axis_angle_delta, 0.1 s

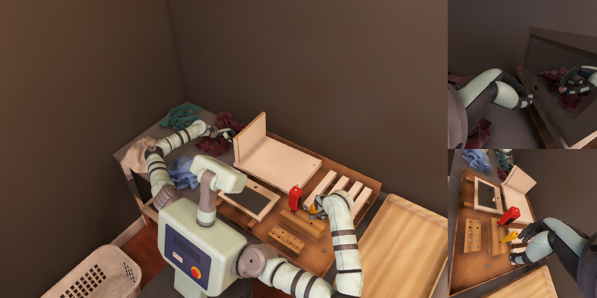R 397 -297 301, 0 0 -100, 71 70 0, 34, tips 12 16 105, 18 63 105, 3 63 105. L 656 324 122, 1 -82 -58, -100 -1 0, 2, tips 13 -30 105, 13 -52 105, 6 -37 55. Base. Camera -337 -603 1373, 50 52 -69, 65 -75 -9

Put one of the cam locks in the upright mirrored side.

right position: 0.0 0.0 0.0; rotation: 0.40 0.86 0.31 0.1; thumb: 0.0 0.0 0.0; index: 0.0 0.0 0.0; middle: -0.1 0.0 0.0
left position: 3.4 -1.3 -1.5; rotation: -0.99 -0.08 0.10 5.2; gripper: 0.0; thumb: 0.1 -0.6 -0.2; index: 0.1 0.5 -0.1; middle: 0.0 0.0 0.0
